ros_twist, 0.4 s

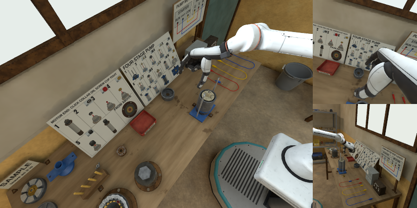R 697 66 256, 9 35 -93, 99 -13 5, 72, tips 21 2 177, 21 130 178, 9 61 106, -14 57 93, -30 55 85. Base. Camera 468 521 802, 40 -36 -84, -75 -66 -8

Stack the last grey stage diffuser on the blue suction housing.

twist: {linear: {x: 0.072, y: 0.024, z: -0.042}, angular: {x: -0.05, y: -0.06, z: -0.62}}
gripper: {position: 0.072}
thumb: {thumb_x: 0.000, thumb_y: 0.000, thumb_z: 0.000}
index: {index_x: 0.000, index_y: 0.000, index_z: 0.000}
middle: {middle_x: 0.000, middle_y: 0.000, middle_z: 0.000}
ring: {ring_x: 0.000, ring_y: 0.000, ring_z: 0.000}
little: {little_x: 0.000, little_y: 0.000, little_z: 0.000}
cmd_vel: {linear: {x: 0.000, y: 0.000}, angular: {z: 0.000}}
